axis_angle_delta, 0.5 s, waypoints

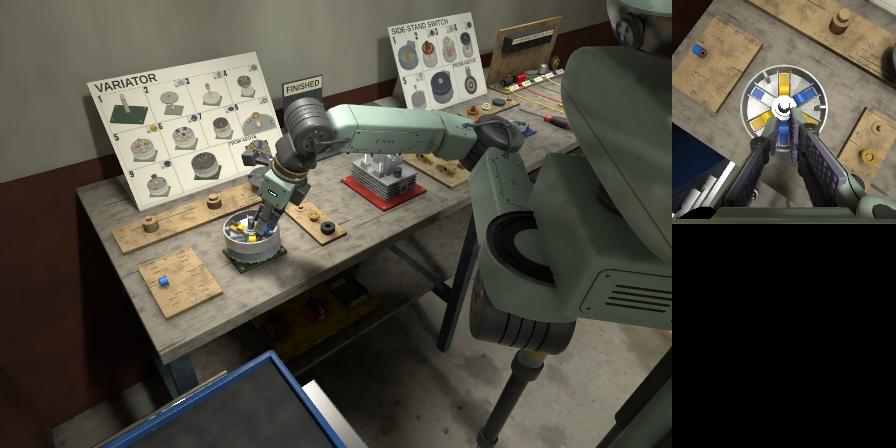R 653 -217 930, 41 -8 -91, -18 -98 0, 13. Base. Camera 405 413 1449, 13 -78 -62, -98 -18 2

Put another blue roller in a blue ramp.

position: 0.0 0.0 -0.4; rotation: 0.76 -0.28 -0.59 0.1; gripper: 0.8
base: 0.0 0.0 0.0
